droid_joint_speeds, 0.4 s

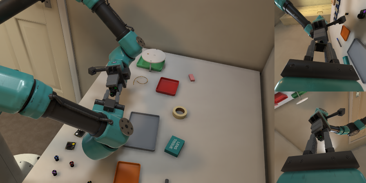R joints 1 52 83 74 77 -121, 657 -49 179, -1 100 0, -98 -1 19, 24. L joints -3 53 83 78 74 122, 656 -8 182, 0 -100 0, 26 0 -97, 31. Camera 789 -651 765, -6 74 -67, 99 10 3

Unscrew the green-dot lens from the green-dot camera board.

[0.00, 0.00, 0.00, 0.00, -0.01, 1.99, 0.75, 0.00, 0.00, 0.02, 0.00, 0.00, -2.02, 1.00]
